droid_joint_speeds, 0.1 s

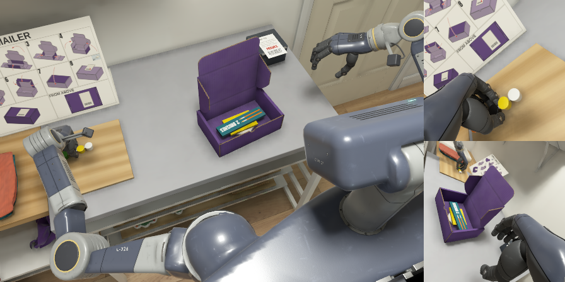R joints 69 76 -53 92 104 -83 -32, 486 -273 1016, 15 21 -97, 58 77 26, 58, tips 15 10 124, 21 83 125, 4 83 125, -12 84 122, -27 86 109. L joints 61 75 -73 52 77 -58 -15, 614 499 827, 0 0 -100, -100 2 0, 14, tips 17 -30 124, 21 -57 125, 4 -61 126, -13 -59 122, -28 -56 109. Torso joints 470. Base. Camera -72 270 1715, 53 -17 -83, -34 -94 -2

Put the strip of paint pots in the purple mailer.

[0.00, 0.00, 0.00, 0.00, 0.00, 0.00, 0.00, 0.40, 0.000, 0.000, 0.000, 0.000, 0.000, 0.000, 0.000, 0.000, 0.000, 0.000, 0.000, 0.000, 0.000, 0.000, 0.000, 0.00, 0.33, 0.20, 0.13, 0.05, -0.39, 0.18, 1.00, 0.002, 0.020, 0.000, 0.000, 0.000, 0.000, 0.000, 0.000, 0.000, 0.000, 0.000, 0.000, 0.000, 0.000, 0.000, 0.000, 0.000, 0.000, 0.00]
